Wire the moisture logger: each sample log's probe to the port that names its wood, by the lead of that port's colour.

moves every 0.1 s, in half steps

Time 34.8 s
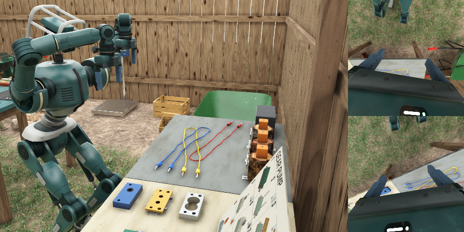C520 R429583573499600500550500587110e365541538 L438576647499600500550501587110e426535720

hold
R500498500 L500496500
R500490500e500490500 L500490500e500488500
R500478500e500476500 L500478500e500476500
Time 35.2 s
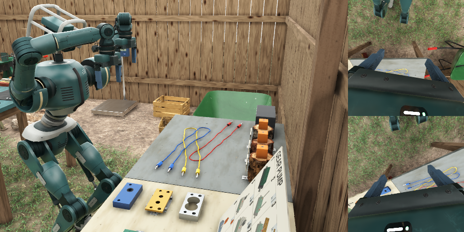C520 R429581573499600500550500587110e365540538 L438574647499600500550501586110e426534720

R500466500e500466500 L500468500e500466500
R500458500e500460500 L500458500e500460500
R500450500e501456502 L500450500e499456498
R500448500e501456502 L500448500e499456498
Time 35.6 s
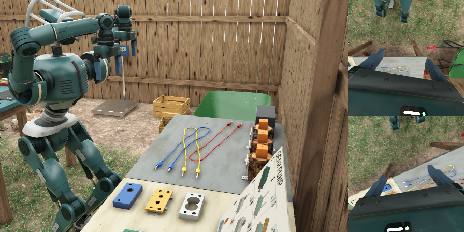C520 R429571573499600500550500587110e365532538 L438565647499600500550501587110e425526720

R500454500e501458502 L500454500e499458498
R500458500e500458500 L500458500e500458500
R500460500e500458500 L500460500e500458500
R500458500e500458500 L500458500e500458500
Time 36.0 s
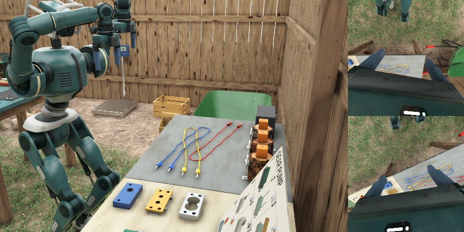C520 R429562573499600500550500587110e365523539 L438555647499600500550501586110e425517720

R500460500e500458500 L500460500e500458500
R500460500e500458500 L500460500e500458500
R500458500e500458500 L500458500e500458500
R500460500e500458500 L500460500e500458500
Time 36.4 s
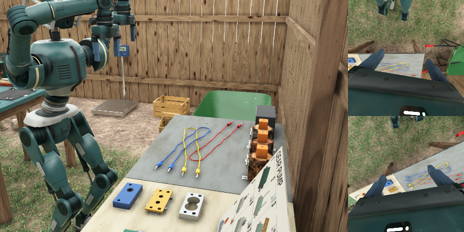C520 R429553573499600500550500587110e365514539 L438546647499600500550501587110e425508720

R500460500e500458500 L500460500e500458500
R500460500e500460500 L500460500e500460500
R500460500e500460500 L500460500e500460500
R500460500e500460500 L500460500e500460500
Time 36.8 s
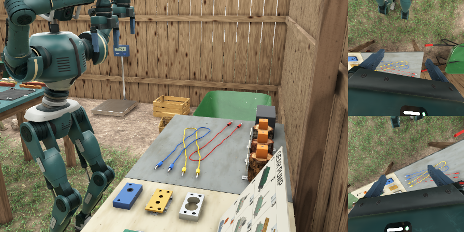C520 R429545573499600500550500587110e365505539 L438539647499600500550501586110e425499720

R500460500e500460500 L500460500e500460500
R500462500e500460500 L500462500e500460500
R500460500e500460500 L500460500e500460500
R500462500e499460498 L500462500e501460502
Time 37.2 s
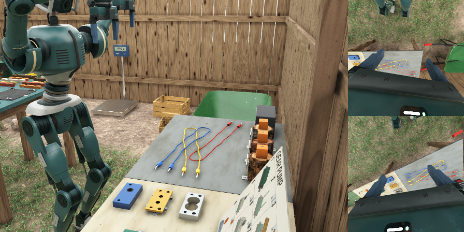C520 R429535573499600500550500587110e365496539 L438529647499600500550501586110e425490720

R500468500e500462496 L500468500e503462503
R500482500e500472496 L500482500e503472503
L500492500
hold
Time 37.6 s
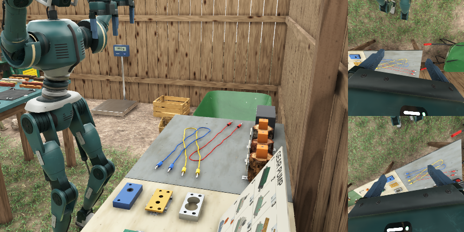C520 R429532573499600500550500587110e365491538 L438526647499600500550501587110e426484721

R500498500
hold
hold
L500500500
B505498499
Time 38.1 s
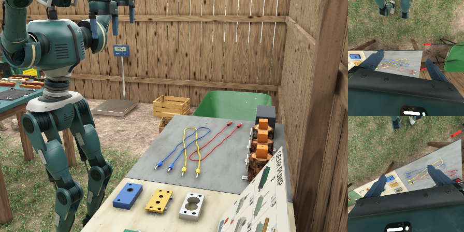C520 R429532573499600500550500587110e365491538 L438525647499600500550501586110e426485720

B514494498
B524489497
B533484496
B542480494
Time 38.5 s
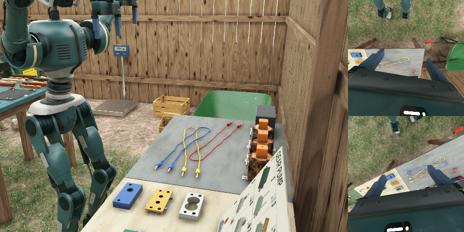C520 R435532565500600500551501586110e370491530 L444525638500600499551501586110e432485712

B549477493
B554475492
B558473492
B561472491
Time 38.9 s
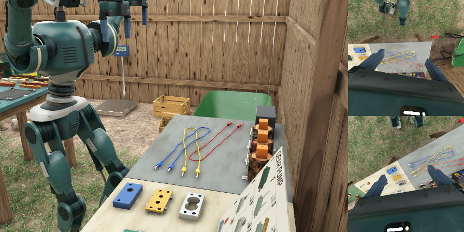C520 R447532542499600500552501585110e382491509 L458525616499600499553501585110e448485689

B562471491
B560471492
B558473492
B554475492
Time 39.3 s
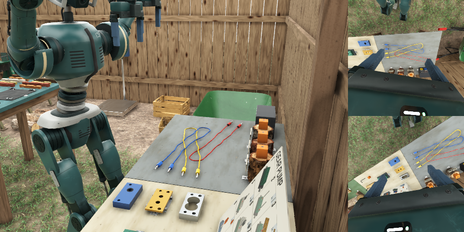C520 R461532516499600500555500584110e395491485 L474525589499600500555501584110e466485663

B548478493
B541481494
B533485495
B524489497
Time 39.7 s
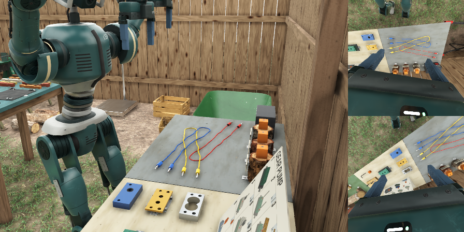C520 R471532497499600500556500583110e404491467 L485526570499600500557501582110e478485644

B514493498
hold
hold
hold
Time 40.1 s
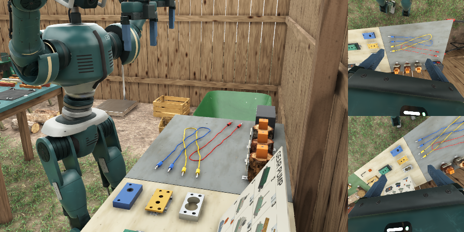C520 R472532493499600500557500582110e405491464 L487525566499600500557501582110e480485641

hold
hold
hold
hold
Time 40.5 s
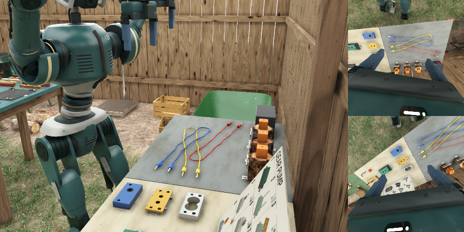C520 R472532494499600500557500582110e405491464 L487525567499600500557501582110e480485641

hold
E512508
E539527
E572550
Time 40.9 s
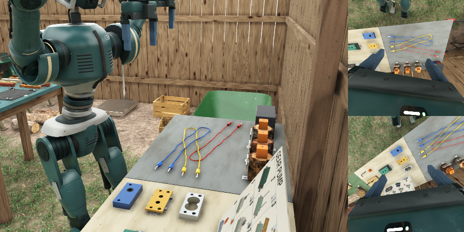C520 R472532494499600500557500582110e405491464 L487525567499600500557501582110e480485641

E597567
E604571
E589561
E558540
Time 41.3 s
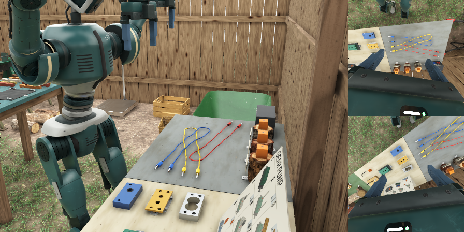C520 R472532494499600500557500582110e405491464 L487525567499600500557501582110e480485641

hold
hold
hold
hold
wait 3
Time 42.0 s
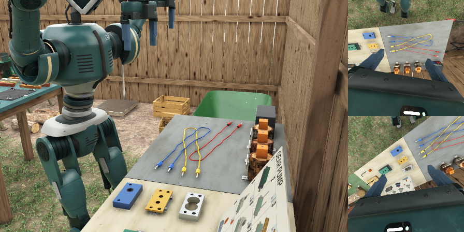C520 R472532494499600500557500582110e405491464 L487525567499600500557501582110e480485641

Le512508499
Le522514498
L502500500500500500460e526518499
R491500493 L504506504500492500460e520516502
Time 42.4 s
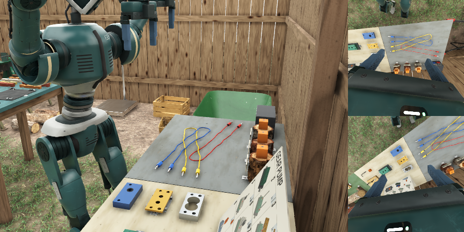C520 R472532494499600500557500582110e405491464 L487525567499600500557501582104e484487641

R478500482 L509516509502480502460
R461500468 L517528516502464504460
R450500459 L524538522501450506460e494510523
R442500456 L529546527501442508500
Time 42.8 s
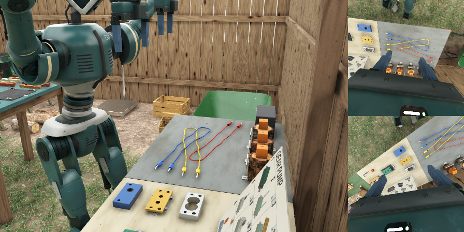C520 R465532488500600500556500583110e398492459 L490531570497600500535501594068e485490644

R440498454 L531548529501438508500
R442498454e438514474 L531550527501438508500
R444500456e442514478 L531550527501436508500
R453500463e451516483 L531550527499436508500
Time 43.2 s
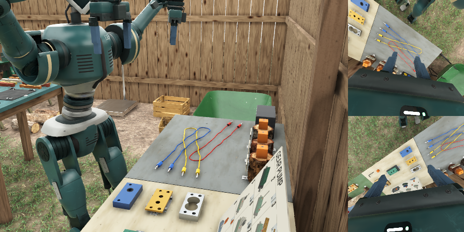C520 R452532478500600500556500583110e385496453 L497542576490600498489501599046e485495650

R467500473 L533548527499436506500
R479500484 L534548525497438506500
L534550525495438508500
L534550525495436508500
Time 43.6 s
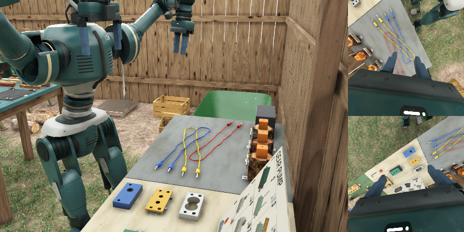C520 R447532474500600500556500583110e380498451 L504552582487599491445501583046e486503658

L534550525495436506500
R500500500 L534550525496438504500
L536550524494438503500
L538548526494436503500
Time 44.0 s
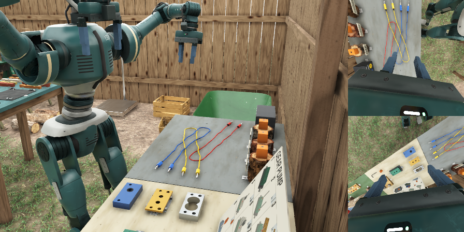C520 R447532474499600500556500583110e380498451 L511562587489598482416500554046e485515666

L538548526494436503500
L534544523494442501500
L526538517494452499500
L523532514496458500500
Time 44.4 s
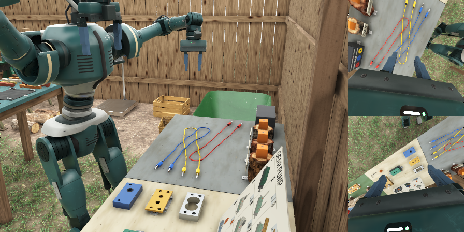C520 R448532475499600500556500583110e380498451 L519573592498596473400500509046e484530672

L526534521496456500500
L532542525494448499500
L537548528492440497500
L539548528492436497500
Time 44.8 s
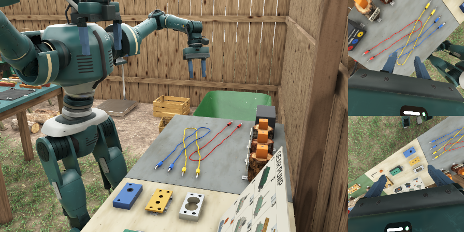C520 R447532474499600500556500583110e380498451 L525580596507595470403500476046e476521674

L541548530492436497500
L541550530492436495500
L539550532495436493500
L539548532495436493500
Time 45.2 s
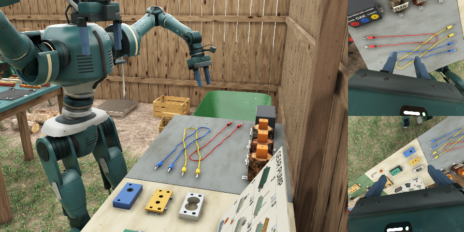C520 R447532474499600500556500583110e380498451 L534592604526593474428500430046e475517673

L539548532495436493500
L539548534497436494500
L539550536497434492500
L539548536497434492500
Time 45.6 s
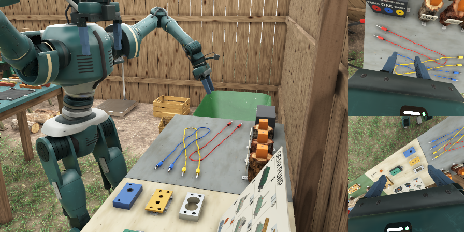C520 R447532474499600500556500583110e380498451 L543603611540591487468500405046e479520672

L539548536499434490500
L539548536501436490500
L537548536501436490500
L535546536501436492500
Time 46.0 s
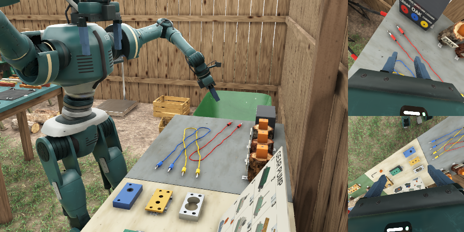C520 R447532474499600500556500583110e380498451 L551613619547588508515500401046e486535671

L533548535501436492500
L532548537503436492500
L531548537505436492500
L531548535507436493500
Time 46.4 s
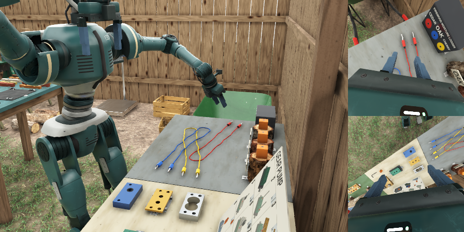C520 R447532474499600500556500583110e380498451 L558624627543585531559500419046e491555667

L533552535507442495500
L538556538505452494500e520562456
L536556538502468496500e516544463
L533544529
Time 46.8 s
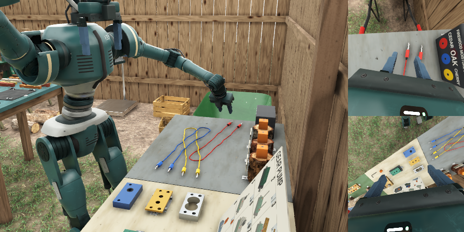C520 R447532474499600500556500583110e380498451 L564634634532582547583500444046e495570658

L522528518
L511512509
hold
hold
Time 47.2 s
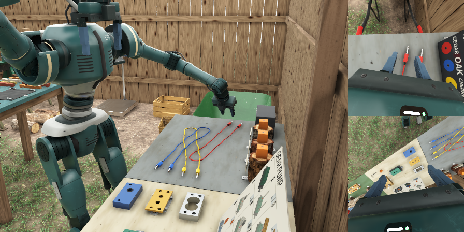C520 R447532474499600500556500583110e380498451 L568639638531582548584500446046e495572656

hold
L502518498500500500486
L506538497
L509552495
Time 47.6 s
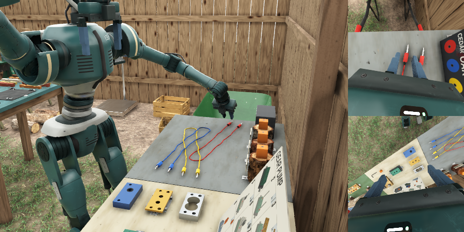C520 R447532474499600500556500583110e380498451 L569645637531582548584500446032e496574655

L510556497
L506548499
L502532498
L500516500
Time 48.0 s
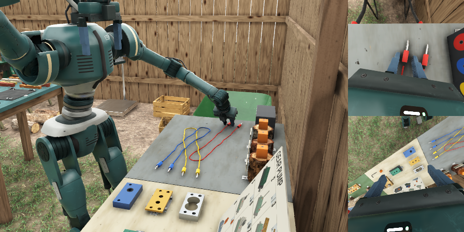C520 R447532474499600500556500583110e380498451 L570653637531582548584500446032e496580650

hold
L500504500
hold
L500504500500500500468
hold
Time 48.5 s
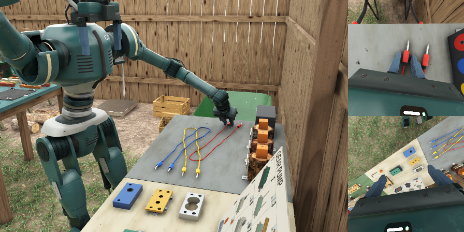C520 R447532474499600500556500583110e380498451 L569653637531582549584500446023e496580650

hold
hold
hold
hold
L500500500
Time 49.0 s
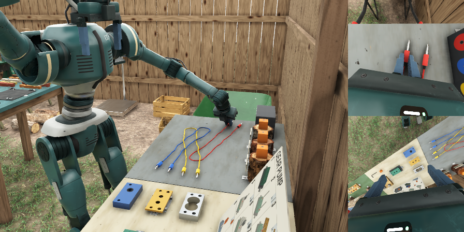C520 R447532474499600500556500583110e380498451 L570653637531582548584500446012e496580650

L500482500
L500460500500502500500
L504438504500512500500
L506432505500526500500
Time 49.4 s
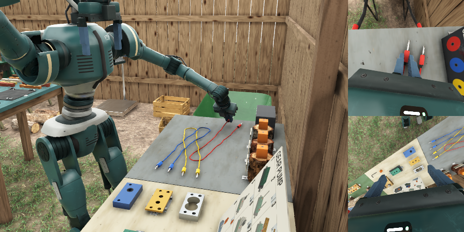C520 R447532474499600500556500583110e380498451 L570646637533582547582500443012e496575654

L509454507500542500500
L513482507500554500500
L515496510500558502500
L513498509500558500500
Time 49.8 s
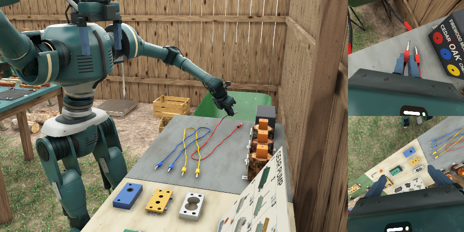C520 R447532474499600500556500583110e380498451 L573639639547582532556500417012e492564663

L511498507500560500500
L509498507500560500500
L511498507500558500500
L510500505500558500500
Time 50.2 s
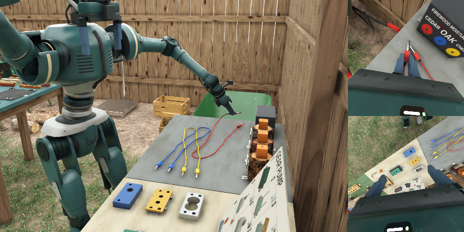C520 R447532474499600500556500583110e380498451 L575639640556582512521500402012e490554668

L508500505500554502500
L506500503498548502500
L518504500498540500500
L537518492500530498500
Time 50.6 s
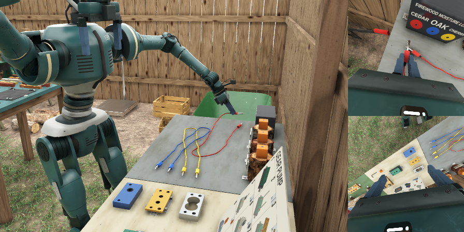C520 R447532474499600500556500583110e380498451 L577639641556582489481500402012e489551669

L548528485500518498500
L542528486500508500500
L529518491
L513508495
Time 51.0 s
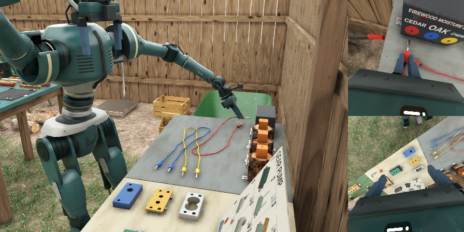C520 R448532474499600500556500583110e380498451 L585644639555582484473500404012e492563664

hold
hold
L513500493
L527500489500502500500
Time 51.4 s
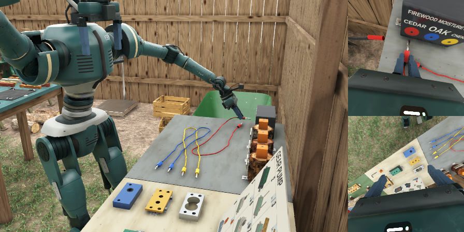C520 R447532474499600500556500583110e380498451 L587645638555582484473500404012e492565663

L529500489
L521498492
L517498494
L515500495
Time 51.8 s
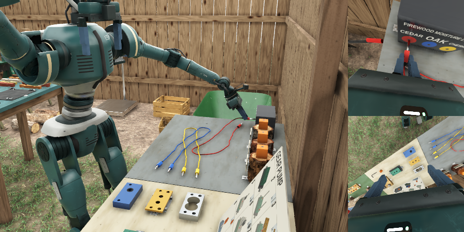C520 R447532474499600500556500583110e380498451 L592645636555582484472500404012e495569658

L510500497
hold
hold
hold
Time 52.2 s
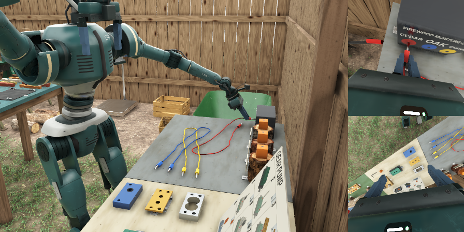C520 R447532474499600500556500583110e380498451 L593645636555582484472500404012e496570657

L511500495
L521500492
L527500491
L529498491
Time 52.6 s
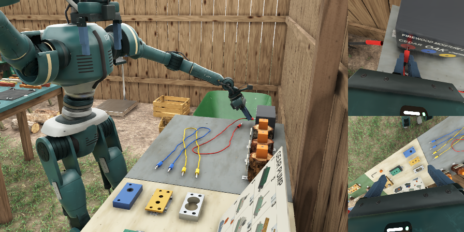C520 R447532474499600500556500583110e380498451 L597645635554583484472500404012e498572654

L531498491
L535496487
L525498490
hold
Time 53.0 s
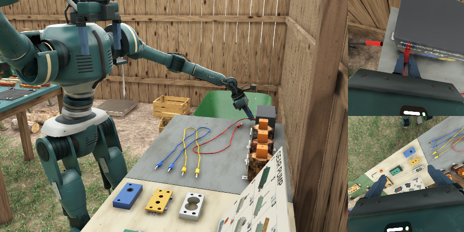C520 R447532474500600500556500583110e380498451 L599645635553583485472500404012e500574649

hold
hold
L521498492
L523498490
hold
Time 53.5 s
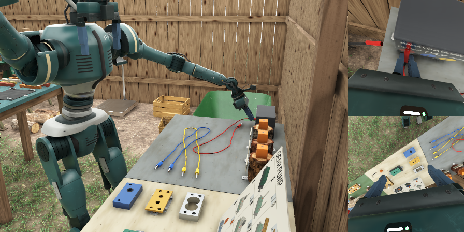C520 R447532474500600500556500583110e380498451 L599645635553584485472500404012e501574648

L523498492
L513498495
L500500500
L498500500
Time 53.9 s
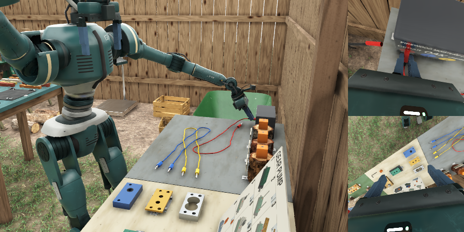C520 R447532474499600500556500583110e380498451 L599645635554583485472500404012e500573650

hold
hold
hold
L500500498500500500534
hold
